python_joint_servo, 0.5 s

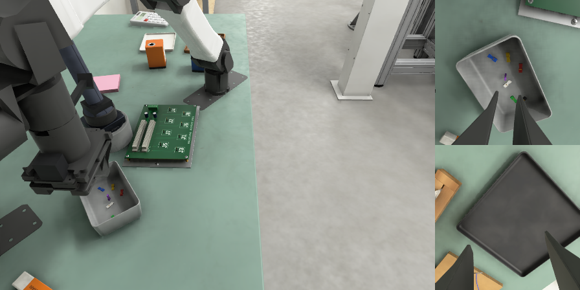R joints 1 25 75 81 92 2, 396 -297 118, -1 -3 -100, 2 100 -3, 75. L joints 76 39 61 79 90 23, 141 -94 80, 0 -2 -100, 80 60 -1, 20. Camera 497 -204 438, -47 54 -70, 77 64 -2
right.servo_j([0.023, 0.429, 1.313, 1.406, 1.605, 0.039])
right.gripper.move(0.075)
left.servo_j([1.322, 0.683, 1.067, 1.376, 1.564, 0.400])
left.gripper.move(0.020)

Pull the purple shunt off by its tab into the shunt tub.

left.servo_j([1.322, 0.628, 1.043, 1.452, 1.564, 0.399])
